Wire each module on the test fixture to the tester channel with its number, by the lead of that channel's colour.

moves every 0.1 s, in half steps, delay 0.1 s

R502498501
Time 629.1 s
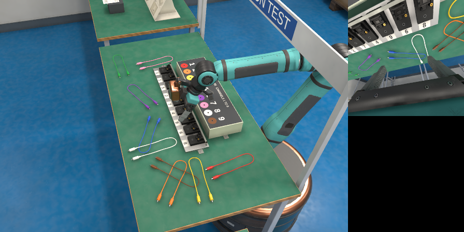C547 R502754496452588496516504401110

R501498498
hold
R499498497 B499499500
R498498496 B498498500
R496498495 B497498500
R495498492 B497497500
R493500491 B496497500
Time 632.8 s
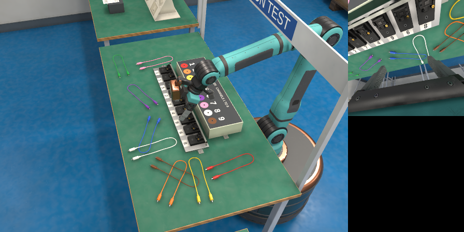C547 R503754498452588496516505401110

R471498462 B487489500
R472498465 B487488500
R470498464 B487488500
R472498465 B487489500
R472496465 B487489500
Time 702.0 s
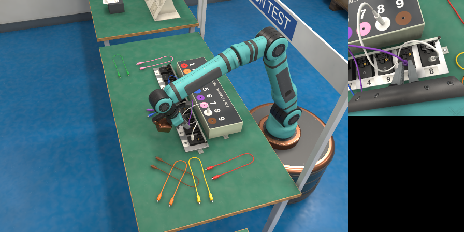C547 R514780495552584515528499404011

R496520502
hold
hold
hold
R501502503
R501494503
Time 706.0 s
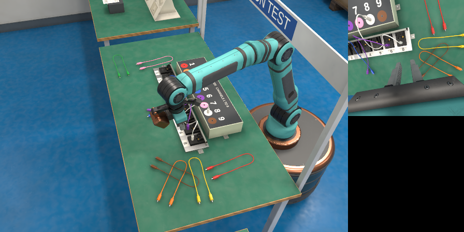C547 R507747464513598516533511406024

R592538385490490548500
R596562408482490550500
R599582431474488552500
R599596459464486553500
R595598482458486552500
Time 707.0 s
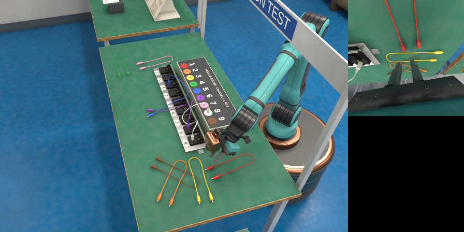C547 R539774443453586482540502408024

R512508507
R506502506496500502500
hold
hold
hold
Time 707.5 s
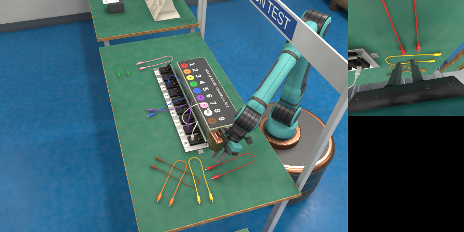C547 R541776444451584477541500409024

hold
R501500503498500503500
R499502502497498510500
R494510503492498518500
R487518502489498526500
R485534502485500533500
R486546501484498535500
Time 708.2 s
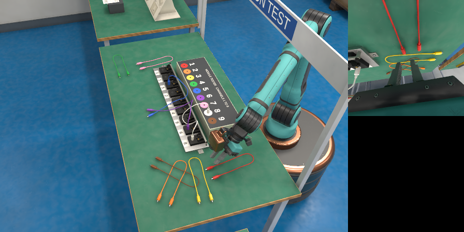C547 R540777444444579474542500409024

R491552499485498529500
R496552500491496520500
R498542499493498512500
R500530500
hold
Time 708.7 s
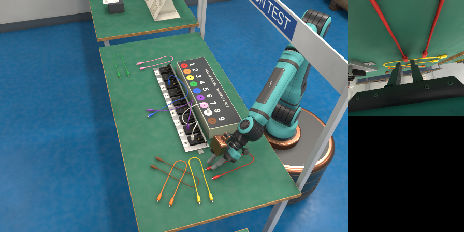C547 R537787443431565468543500409024

hold
hold
hold
R501498503500500500476
hold
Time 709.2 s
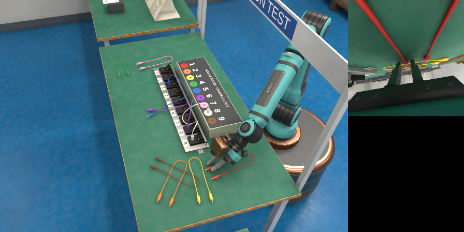C547 R537789443431564467543500409024

hold
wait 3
R499480502
R496456500501500503500
R480416498505504508500
R462382494509506512500
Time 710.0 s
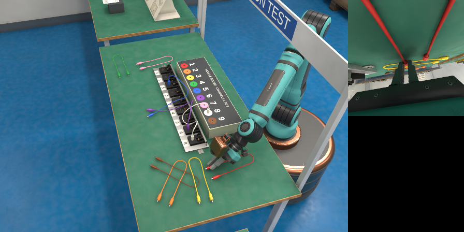C547 R537787443431564467543500409011

R439356489514510520500
R422344486518512525500
R407340484519514530500
R395340484522516534500
R385344486524516535500
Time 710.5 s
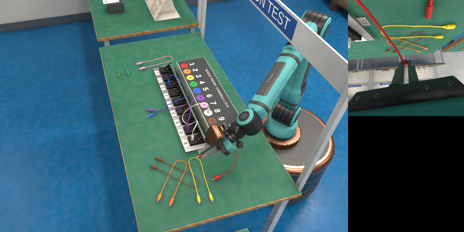C547 R525761441421558478536514408011

R375350487525518533500
R366358490526518531500
R360366494527518530500
R355376502527518525500
R350384514527516521500
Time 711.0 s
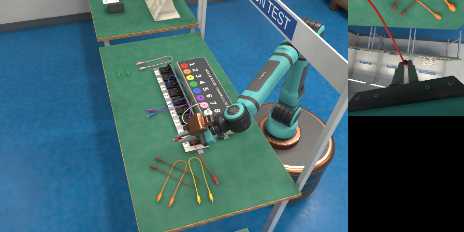C547 R500732438409542496521535409011

R348394533524516510500
R350404553522514499500
R356420578516512484500
R365434602512510472500
R377452622509508461500
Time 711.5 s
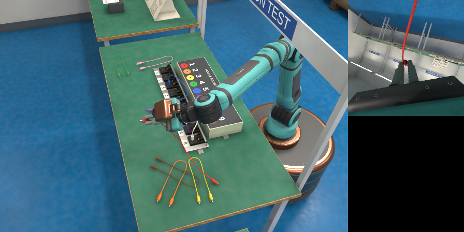C547 R470712444408538512510551414011

R388468638508506456500
R402488649506506450500
R418502658505506445500
R438518668504508442500
R454528675504506442500
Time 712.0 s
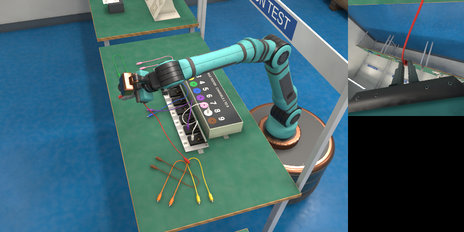C547 R447707471425563519521551416011

R476538678504506442500
R492544681503506444500
R511554681503508444500
R527560679503508444500
R541566673503508444500
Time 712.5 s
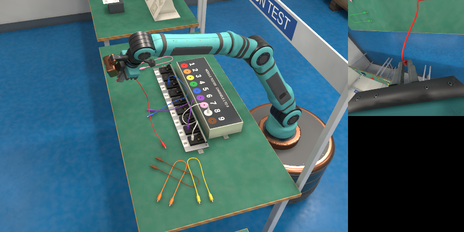C547 R441715506456587524536541416011

R552572668504506446500
R561578664504506446500
R567582661504508446500
R569586657503508448500
R572590654503508448500
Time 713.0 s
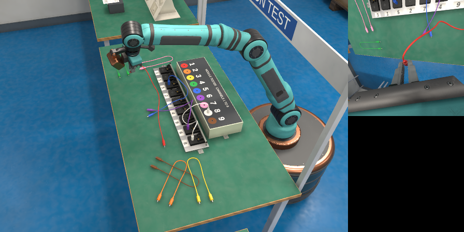C547 R451730540492596526546527415011

R575594649505506449500
R577598645505506449500
R580600640505506449500
R580598631503506451500
R576590615503506455500
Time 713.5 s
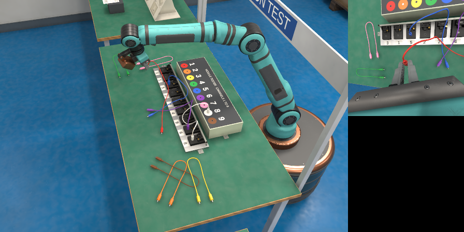C547 R465749570526592527549512414011

R568576594505506461500
R550554565503504472500
R534534541504502481500
R520520521502500489500
R515512514501500494500
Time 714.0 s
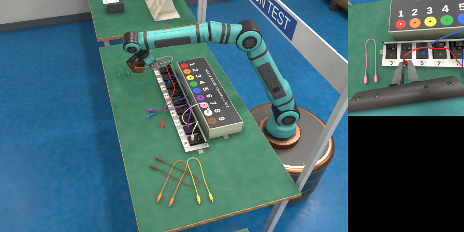C547 R477763588549583527547501412011

R509506508
hold
hold
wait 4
R502498497
hold
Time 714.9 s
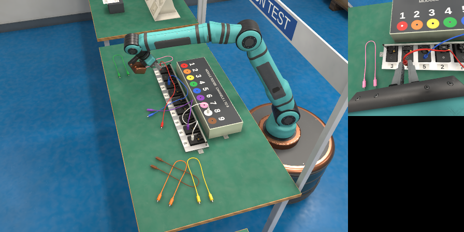C547 R478765590552581528547500412011

hold
hold
hold
R523498509
R541500517
R550510522
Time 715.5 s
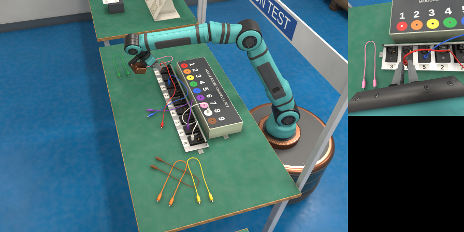C547 R480766590552581528547500412011

R543522518
R526544511
R513558505
R506558501
R503548499
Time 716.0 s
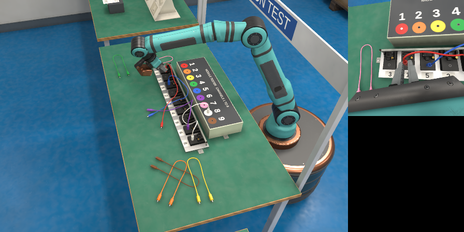C547 R486773593552581528547500412011

R503536499
R501528498
R499522497
R498520496
R499520495500500500500
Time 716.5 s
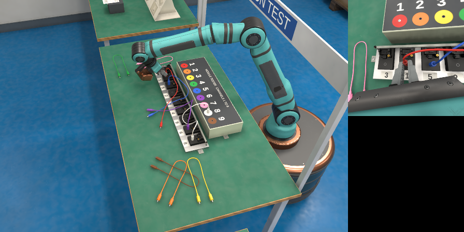C547 R486780593552581528547500412011

R499522495
R499518497
hold
hold
R499514497
hold
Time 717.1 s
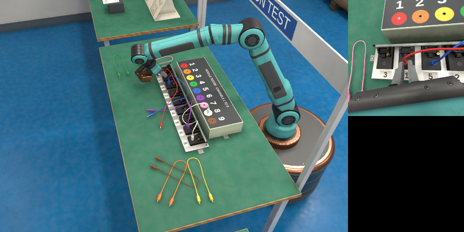C547 R485781593553580528547500412011

R502514497
R505514499
hold
R503514499
R501514498
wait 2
R502504497
R502496497
R502494497
hold
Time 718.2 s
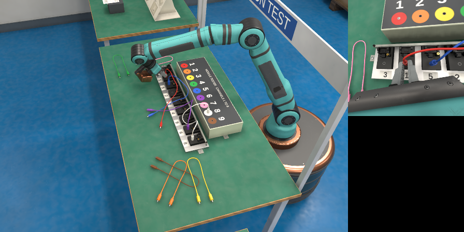C547 R485781593553580528547500412011

hold
hold
R502492497499500502513
hold
hold
R503496499
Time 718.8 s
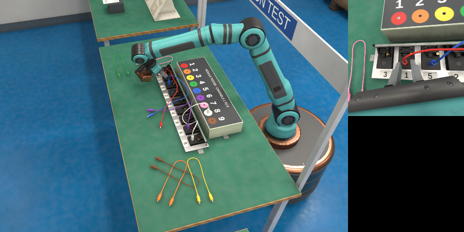C547 R485781593552581528548500412024

hold
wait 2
R494486494
R485470491
R467442481
R451418473501500503500
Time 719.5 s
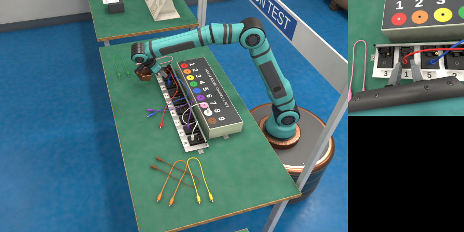C547 R485779592552581528548500412024

R438404471500500512500
R433404476497498521500
R436426499491500534500
R439454524483500544500
R444480551477502554500
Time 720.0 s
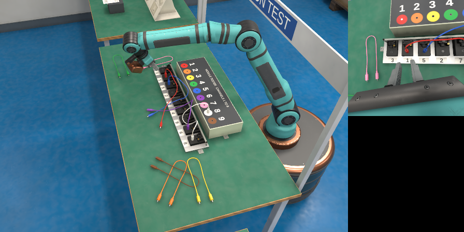C547 R473763588543586527548503412024

R446500568472502560500
R448512576469504563500
R450520580467504564500
R454528582466504566500
R458532582466504566500
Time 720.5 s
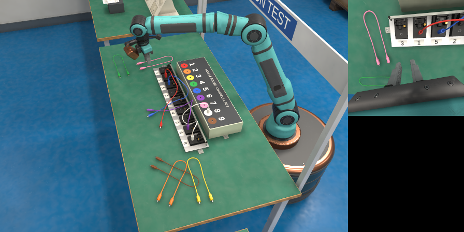C547 R461763600508599509545504411024

R465538579466504566500
R471540576468504562500
R480542565469504556500
R489538554474502547500
R494528538482502534500
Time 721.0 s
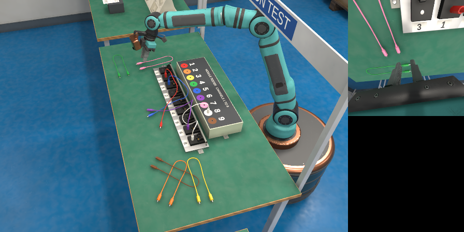C547 R454771615466593486542501409024

R499518525489502522500
R499510513495502513500
R502506508497502510500
hold
hold
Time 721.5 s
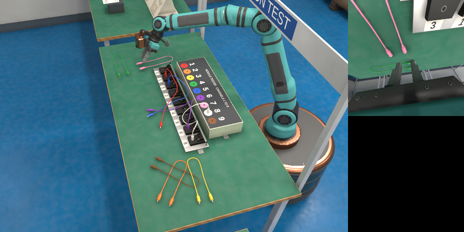C547 R453775621451585478540500409024

hold
hold
hold
R502500497498498503500
R500504496496498507500
R499512495493498517500
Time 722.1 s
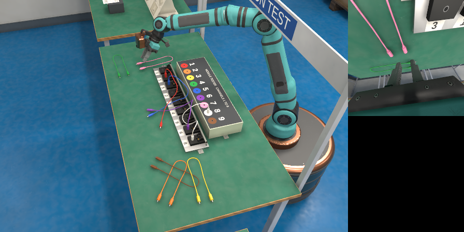C547 R453776621450584478540500408024

R496522495487498525500
R494536494485496533500
R493548496484496535500
R497554498487498530500
R498552499491500523500
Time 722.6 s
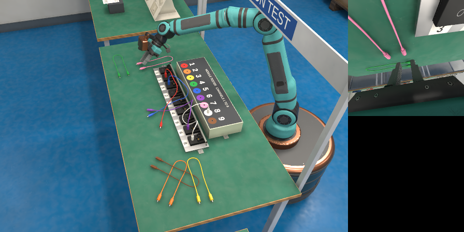C547 R452781620438572470543499410024

R501540498495500513500
R501526498
R501514498
hold
hold
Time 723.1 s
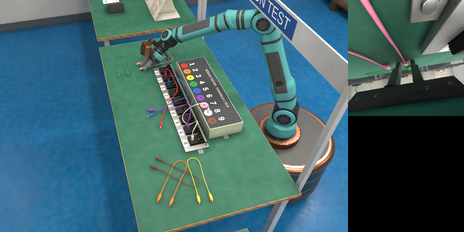C547 R451789620431564467543500410024

hold
R503496499500500500476
hold
hold
hold
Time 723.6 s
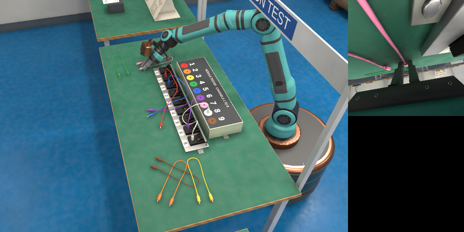C547 R451790620431564467543500410011

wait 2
R501482498
R500462496
R498426487501500498500
R495394476503500495500
R490370457503500490500
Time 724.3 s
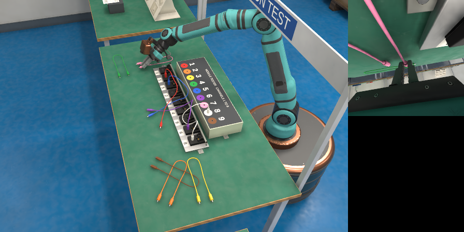C547 R451785619431565467543500410010

R485362440505500487500
R479362422506500482500
R474368410507502481500
R470378398507502476500
R469388388508502475500
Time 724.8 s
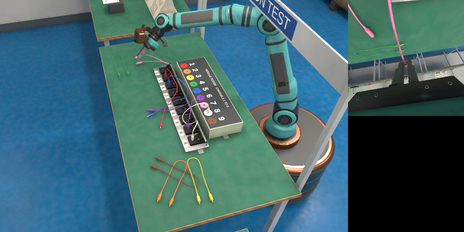C547 R447760608438572469543498410010

R465396382509502473500
R467402376510502471500
R464408372511502469500
R462414368509502468500
R464418365510504467500
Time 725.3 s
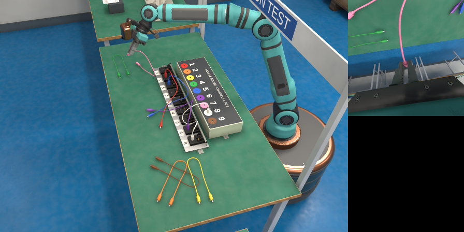C547 R440739584453585475541496409010

R466424361510504467500
R473430356513504466500
R482436354514502464500
R500450356514502462500
R520468361515504460500
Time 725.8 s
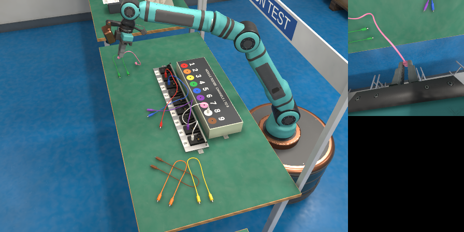C547 R433724557474595484538494408010

R547494381516504458500
R575520405517504456500
R603550440517504456500
R623574473517504456500
R635590499516504458500
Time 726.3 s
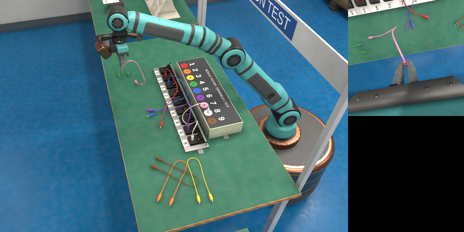C547 R442724534501600495533495406010

R635600515517502459500
R636604522516502461500
R633606527515502463500
R631606531517502464500
R624604529516502465500
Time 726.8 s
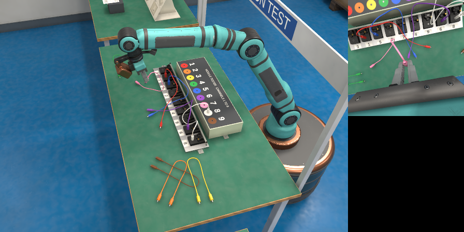C547 R468744536529596506530497405010

R610594526514502469500
R593578523511502474500
R567554516508502482500
R542534511505502487500
R525518505
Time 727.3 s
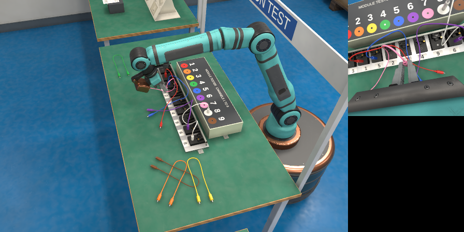C547 R488761540547587513528499404010

R514512504
R510504503501500498500
hold
hold
hold
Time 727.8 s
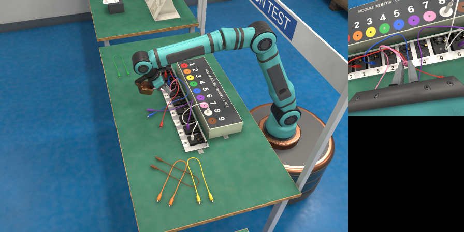C547 R492765542551585515528500404010

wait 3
R502498501
hold
hold
R525498508
R546502516
R556510519
R549522515
R530544508
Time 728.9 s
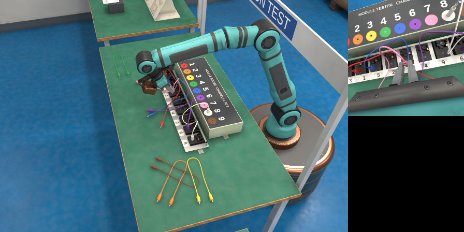C547 R498766544551585515528500404010

R516558505
R506558501
R503546502
R502530501
R503518499
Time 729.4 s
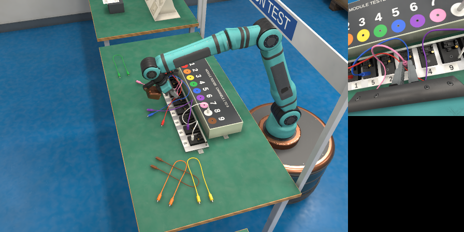C547 R501776545551584515528500404010

R504510489
R504504477
R504500477
R504498486
R501496503
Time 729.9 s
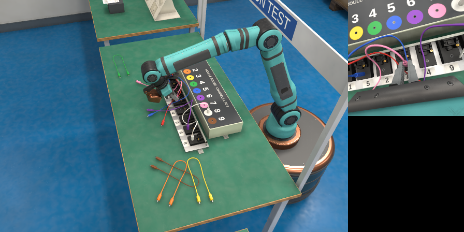C547 R501779542551585515528500404010

R500494516
R499494521
R500494516
R501496510
hold
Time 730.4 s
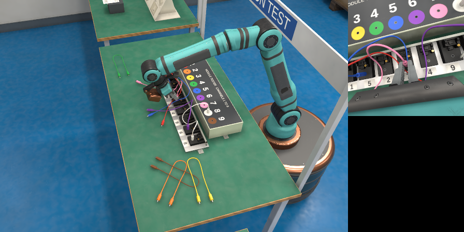C547 R501779544551585515528500404010

R501498503
hold
hold
R500484500
R497466498
R483440490
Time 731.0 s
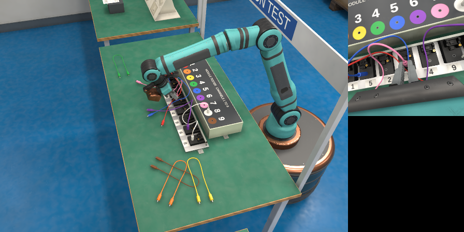C547 R501778545551585515528500404010

R465424481
R432428466
R405444453
R383474442
R376502438
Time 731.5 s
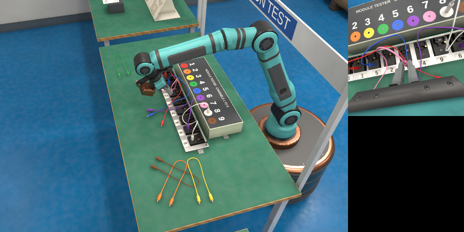C547 R492766540551585515528500404010

R388538443
R407568452
R436588467
R461590479
R483574490
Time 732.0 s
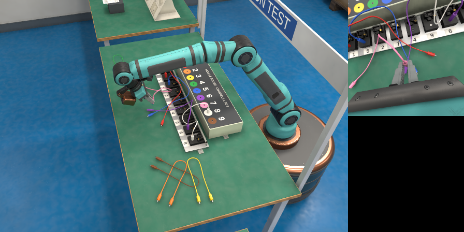C547 R470774530551584515528500404010

R493554496
R498532499
R501516498
R507504488
R517500475
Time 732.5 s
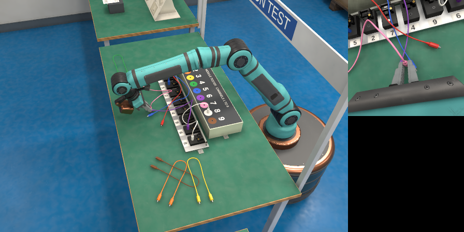C547 R468785528551585515528500404010

R525496461
R531496451
R532498447
R531496448
R524482463
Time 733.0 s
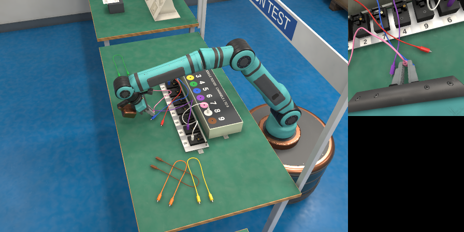C547 R472785521551585515528500404010

R517462487
R522432518
R532410544
R552406577
R568420601
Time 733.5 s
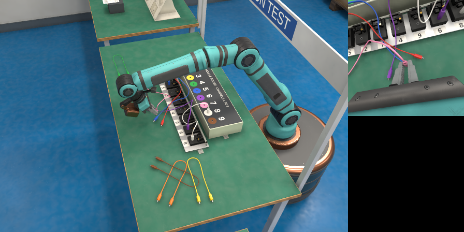C547 R477777519551585515528500404010

R575444609
R570464602
R553482576
R536490549
R520496528
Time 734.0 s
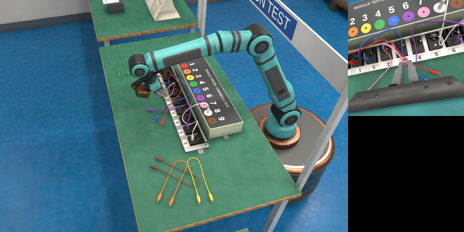C547 R490766538551585514528500404011

R511496516
R507498509
R504498505
hold
hold
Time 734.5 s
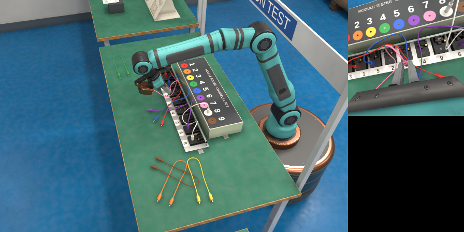C547 R492766542551585515528500404011

hold
R533498508
R559500514
R569510517
R556524515
R534544509
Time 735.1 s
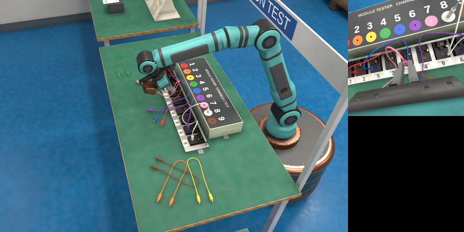C547 R499766543551585515528500404011

R516558505
R508554502
R503542502
R502524501
hold
